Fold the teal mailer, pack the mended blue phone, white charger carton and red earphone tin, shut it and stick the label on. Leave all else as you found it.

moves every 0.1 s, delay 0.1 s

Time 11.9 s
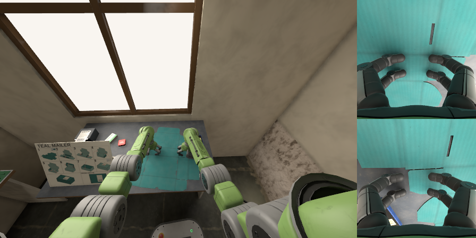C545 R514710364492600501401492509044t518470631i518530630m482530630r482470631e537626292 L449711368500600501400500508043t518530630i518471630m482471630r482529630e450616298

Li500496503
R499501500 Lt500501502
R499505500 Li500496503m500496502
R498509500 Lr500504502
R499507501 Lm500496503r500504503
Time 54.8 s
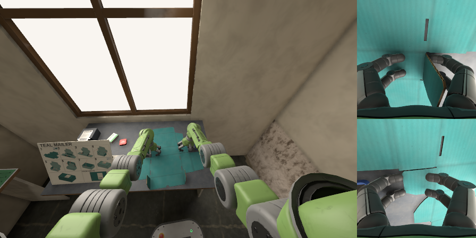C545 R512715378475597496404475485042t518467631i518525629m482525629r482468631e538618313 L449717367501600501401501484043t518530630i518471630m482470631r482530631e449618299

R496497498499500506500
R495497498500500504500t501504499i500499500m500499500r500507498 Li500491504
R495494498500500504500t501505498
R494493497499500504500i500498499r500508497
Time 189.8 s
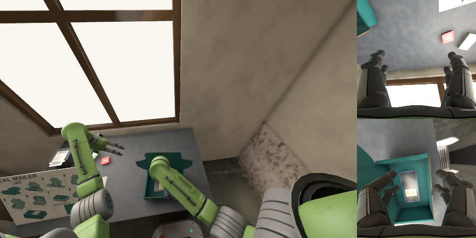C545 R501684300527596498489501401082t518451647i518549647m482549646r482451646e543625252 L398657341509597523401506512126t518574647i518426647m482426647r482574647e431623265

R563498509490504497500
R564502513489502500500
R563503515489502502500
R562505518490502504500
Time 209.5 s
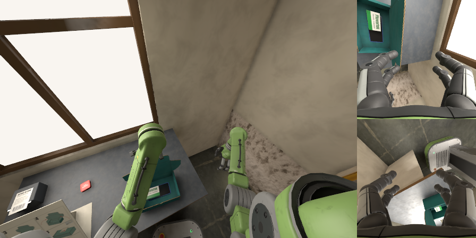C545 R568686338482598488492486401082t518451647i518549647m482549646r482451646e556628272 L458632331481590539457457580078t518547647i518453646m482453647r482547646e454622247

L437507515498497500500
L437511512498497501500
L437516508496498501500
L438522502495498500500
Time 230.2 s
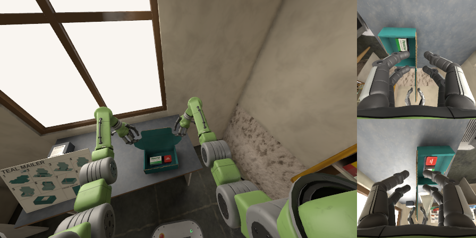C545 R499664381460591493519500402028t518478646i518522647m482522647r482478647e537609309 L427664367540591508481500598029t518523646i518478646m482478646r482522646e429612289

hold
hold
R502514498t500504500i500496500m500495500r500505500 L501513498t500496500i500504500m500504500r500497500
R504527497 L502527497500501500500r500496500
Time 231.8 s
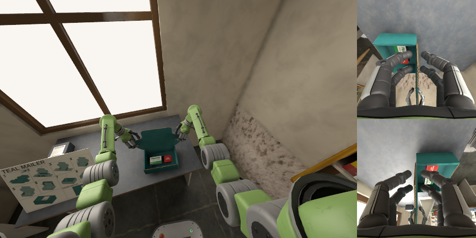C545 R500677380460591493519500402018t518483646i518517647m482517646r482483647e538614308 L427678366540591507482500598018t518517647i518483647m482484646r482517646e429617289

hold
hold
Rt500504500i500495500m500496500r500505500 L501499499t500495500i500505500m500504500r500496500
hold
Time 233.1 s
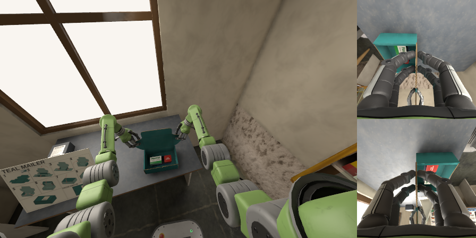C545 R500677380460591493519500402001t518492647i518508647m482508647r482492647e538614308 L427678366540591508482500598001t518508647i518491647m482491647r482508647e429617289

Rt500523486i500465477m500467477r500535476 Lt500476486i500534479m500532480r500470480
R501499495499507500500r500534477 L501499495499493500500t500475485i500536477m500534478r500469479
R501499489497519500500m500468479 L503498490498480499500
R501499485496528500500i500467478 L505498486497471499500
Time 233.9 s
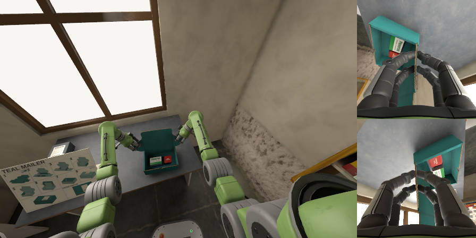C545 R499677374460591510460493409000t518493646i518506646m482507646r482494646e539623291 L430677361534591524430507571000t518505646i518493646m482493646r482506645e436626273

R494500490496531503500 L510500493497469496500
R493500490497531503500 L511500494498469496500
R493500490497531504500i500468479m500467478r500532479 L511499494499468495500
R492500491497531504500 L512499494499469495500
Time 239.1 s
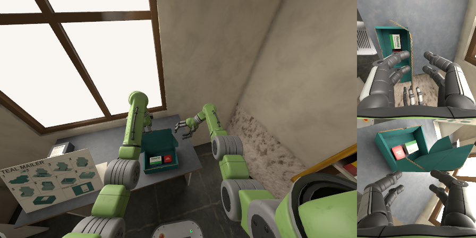C545 R502664378429569486429432520058t519463647i518537646m482537647r482463647e547602311 L451642371496598517482483597029t518522647i518478647m482478647r482522646e451609288

hold
hold
hold
R500501499 L499500500
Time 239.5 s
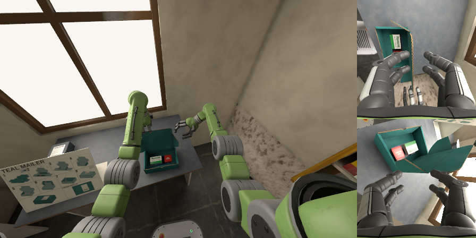C545 R502664379429570487429432520058t519463647i518537646m482537647r482463647e547602311 L451643371497598517482482597029t518522647i518478647m482478647r482522646e452609288

hold
hold
hold
Re500494504 L500500494
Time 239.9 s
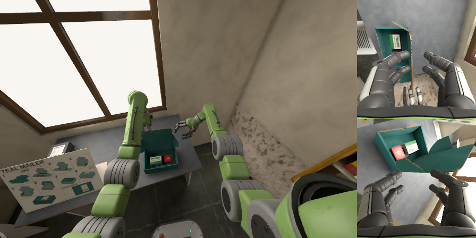C545 R502664379429570487429432520058t519463647i518537646m482537647r482463647e547603311 L451643371497598517482482597029t518522647i518478647m482478647r482522646e451609288

L500502491500499500500
L500508493
L500515497
L500520499
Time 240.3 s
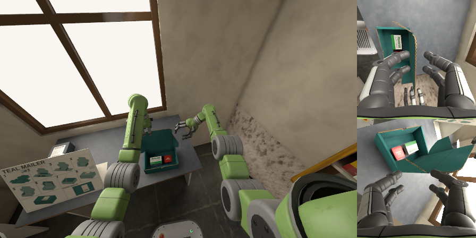C545 R502665379429570487429432520058t519463647i518537646m482537647r482463647e547602312 L451648369497598517481483597029t518522647i518478647m482478647r482522646e451613286

L500521500
L500513499
hold
hold
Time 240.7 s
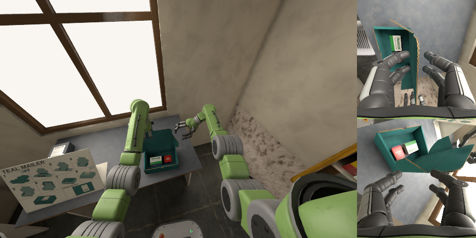C545 R502665379430570487429432520058t519463647i518537646m482537647r482463647e547602311 L451653369496598517481483597029t518522647i518478647m482478647r482522646e451616285

hold
hold
hold
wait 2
Lt500495500i500505500m500505500r500495500
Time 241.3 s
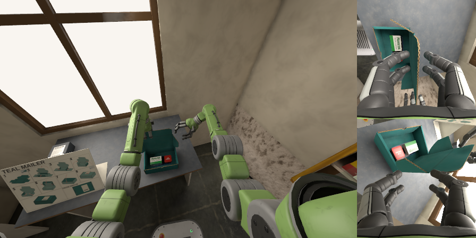C545 R502665379430570487429432520058t519463647i518537646m482537647r482463647e547602312 L451653369497598517481483597029t518522647i518478647m482478647r482522646e451616285

hold
Lt500495500i500505500m500505500
Lt500495500i500505500m500505500r500495500
Lt500495500i500505500m500505500r500495500
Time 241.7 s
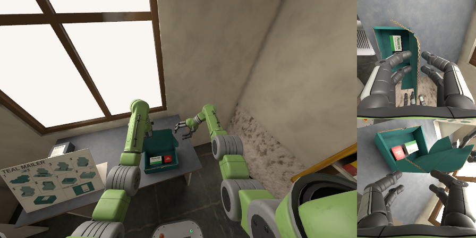C545 R502665379430570487429432520058t519463647i518537646m482537647r482463647e547602312 L451653369497598517481483597017t518516647i518483647m482484647r482517646e451616285

Lt500495500i500505500m500505500
Lt500495500i500506500m500505500r500495500
Lt500495500i500506500m500505500r500495500
Lt500495500i500506500m500505500r500495500
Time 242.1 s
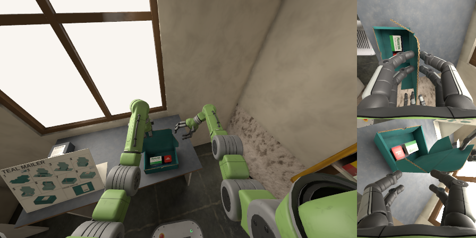C545 R502665379430570487429432520058t519463647i518537646m482537647r482463647e547602312 L451653369497598517481483597004t518510647i518490647m482489647r482511647e451616285

Lt500495500i500506500m500505500r500495500
L501500496506500501500t500500499i500501500m500505500r500495500
L502502491517500503500t500498499i500503499m500502499r500499500
L502505486526500505500t500489495i500516492m500514493r500487493
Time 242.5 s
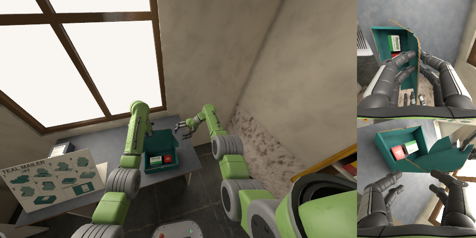C545 R502665378429570487429432520058t519463647i518537646m482537647r482463647e547602311 L452653368494594533482467593001t518509647i518492647m482493647r482509647e452621278

L503507482531500506500t500479489i500527484m500526484r500474484
L503510481533500506500t500474484i500534477m500533478r500466477
L503514482534500507500i500532479m500531480
L502518485534500507500t500474485i500531480
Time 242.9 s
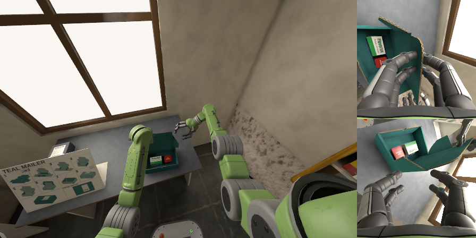C545 R502665379429570487429432520058t519463647i518537646m482537647r482463647e547602313 L452655363486572568486431571000t518508647i518495645m482495645r482508646e452639250

L501523487534500507500m500530481
L500525490531500506500i500532479m500531480
L499524493525500505500
L499521496521500504500
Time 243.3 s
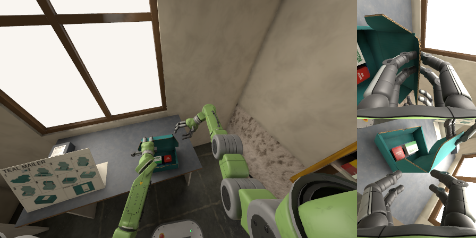C545 R502665380429570487429432520058t519463647i518537646m482537647r482463647e547602314 L453661360481535592493406534000t518507646i518495646m482495645r482507646e448646228

L499520497520501504500i500532478m500532479r500468479
L499519497518501504500
R499499499 L499517498515501503500
L499515500515500503500t500476486i500534477m500533478r500469481
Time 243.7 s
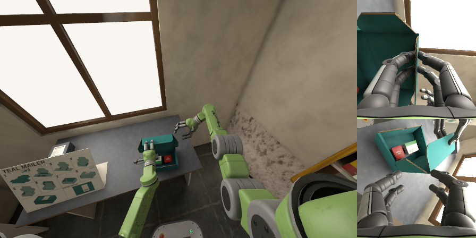C545 R502665379429570487429432520058t519463647i518537646m482537647r482463647e547602313 L453667360480505598499400505000t518507646i518494646m482494646r482507645e448649224

L500514500513501502500
hold
hold
L500503499500500500500
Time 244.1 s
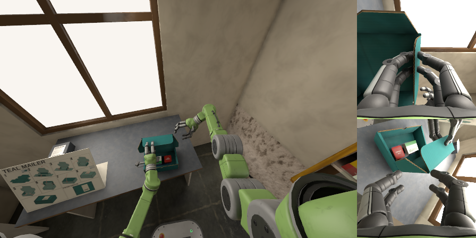C545 R502665379430570487429432520058t519463647i518537646m482537647r482463647e547602313 L453669360481496598501400496000t518506646i518494646m482494646r482507645e449650226

hold
hold
L499500499492500498500t500480490i500531480m500530481r500474485
L499496498485500497500t500491496i500514493m500513493r500488495e499493494
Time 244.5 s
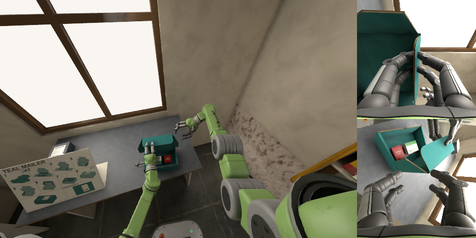C545 R502665379429570487429432520058t519463647i518537646m482537647r482463647e547602313 L453668360480499598500400499000t518506646i518494647m482494646r482507645e448650225

L500493498483500497500t500501500i500499500m500499500r500500501
L500491498482500497500t500501500r500501500
L500489499482500496500t500502500i500499500m500499500r500502500
L500486500481500496500t500502499i500499499m500499499r500502499
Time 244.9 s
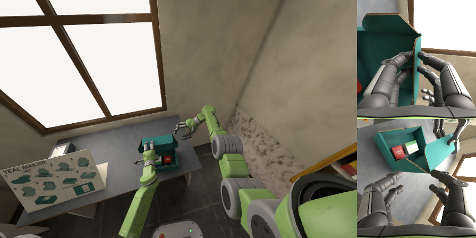C545 R502667379429570487429432520058t519463647i518537646m482537647r482463647e547603313 L453666359481524595495403524002t518509646i518492647m482492647r482509646e448648224

L500485500479500496500t500504499i500496499m500495499r500504499
L501482499477501495500t500511500i500489500m500489500r500511500
L502479498476501495500t500517500i500484500m500484500r500519500
L491476491476499493500t500518501i500481500m500482501r500519501
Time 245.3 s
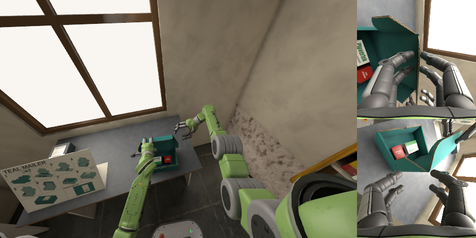C545 R502667379430570487429432520058t519463647i518537646m482537647r482463647e547603313 L453660358484554582490416553022t518520646i518483647m482483646r482519646e450646233

L472474480475496491500t500517500i500481500m500481500r500519501
L462479479477492486500i500485500m500485500r500512501
L463489487482485481500t500506500i500491500m500491500r500506500
L466498495486479477500r500502500
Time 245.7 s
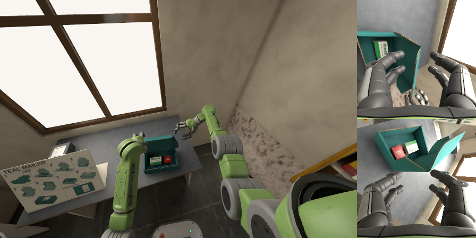C545 R502667379429570487429432520058t519463647i518537646m482537647r482463647e547603313 L440653351490579560468440573057t518537646i518464647m482464646r482537647e449640245

L469501500487477476500
L471502501487477476500
L472502500488477477500
L475503500488477477500
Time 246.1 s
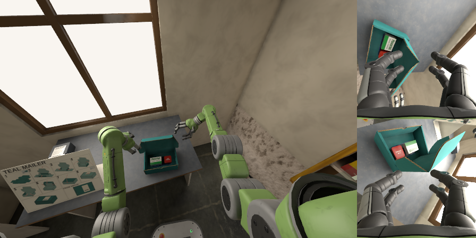C545 R502667379430570487429432520058t519463647i518537646m482537647r482463647e547603312 L427655350505591542424476561059t518538646i518463647m482463647r482537647e444633257

L479504501488478478500
L483505504487479478500
L489506507485479478500
Re500504501 L494507510484478479500
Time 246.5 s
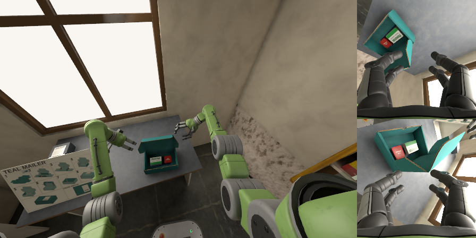C545 R502667379430570487429432520058t519463647i518537646m482537647r482463647e547603312 L422657352523593529408511538059t518538646i518463647m482463647r482537647e436624267

L498509511484479479500
L501509512484479479500
L502510512484479479500
L504510513484479479500
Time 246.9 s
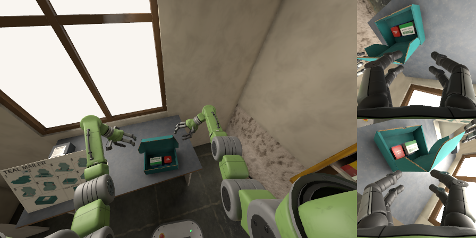C545 R502667379430570487429432520058t519463647i518537646m482537647r482463647e547604312 L422661357545588517411545502059t518538646i518463647m482463647r482537647e428615278

L504510512483480479500
L504510513483480479500
L504511513484479480500
L504508509488484485500e486494516
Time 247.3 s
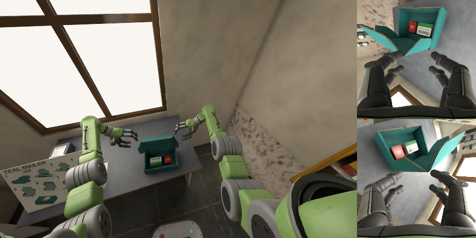C545 R502667379430570487429432520058t519463647i518537646m482537647r482463647e548604311 L425666364568572513437567460059t518538646i518463647m482463647r482537647e420607288

L503504503494492493500e493500508
Re500497503 Le498502502
L501498498
hold
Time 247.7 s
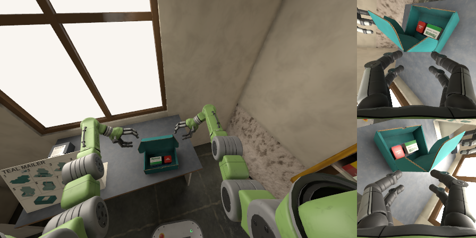C545 R502666379430570487429432520058t519463647i518537646m482537647r482463647e548603312 L425666365570570514441568456059t518538646i518463647m482463647r482537647e418607290

hold
hold
hold
L501499499
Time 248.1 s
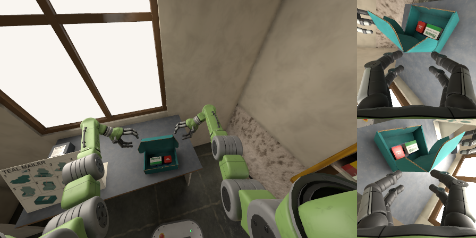C545 R502666379430570487429432520058t519463647i518537646m482537647r482463647e548603312 L425666365570570514441567456059t518538646i518463647m482463647r482537647e418607290

L502499499
hold
L501499498
hold
R497499497 L504499498
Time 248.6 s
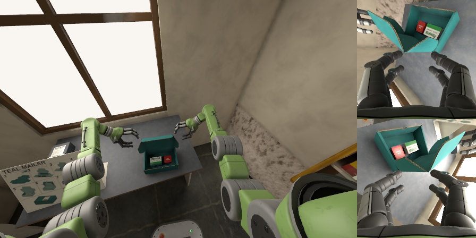C545 R502666379430570487429432520058t519463647i518537646m482537647r482463647e548603312 L425666365570570514441567456059t518538646i518463647m482463647r482537647e418607290

R482501492502500500500e492514490 L519501498502500500500
R467503487503500501500e486528481 L535502498503501500500e510508495
R466503487503501501500e485523485 L537503498503501500500e520513492
R474502490e489510491 L529502499e515514494
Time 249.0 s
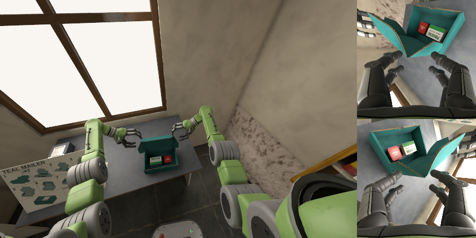C545 R493667375429570489429431518058t519462647i518537646m482537647r482463647e543611305 L434667365570570515441569458059t518538646i518463647m482463647r482537647e425611286

R486503489503500501500e495510489 L517504494503500500500e511515490
R497504486506500502500e501516479 L508503489507500501500
R503507478511500502500 L505506479511500502500
R505508471515500503500 L505508471515500502500
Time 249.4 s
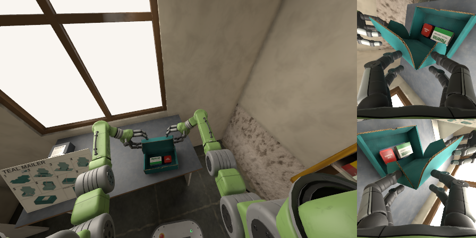C545 R488669371428570494430429514060t519462646i518538646m482537647r482463647e543618295 L441668362569570520439570463060t518538646i518462646m482463647r482537647e430619276

R506511466517500504500 L506512466517500502500i500501500
R506514466518500504500t499501500 L506514466518501503500
R505518468519499504500 L506518468519501503500t501499500
R505521472518500503500 L506521472518500503500i500502500
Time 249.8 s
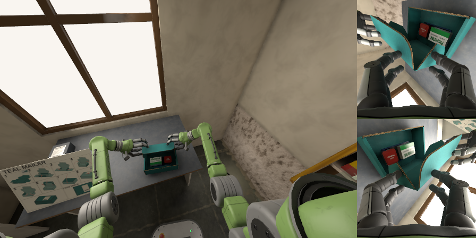C545 R491675358425564513434425492060t518462647i518538646m482537647r482463647e545630273 L443674349565565539435575485061t518538647i518461647m482463647r482537647e438630256

R505524475517500503500i500498500 L505524475517500502500
R504523478516500503500 L504523478516500502500
R503515487510500502500t501501500 L502515487510500502500t500498500i500502500
R501506495504500501500 L501506495504500501500
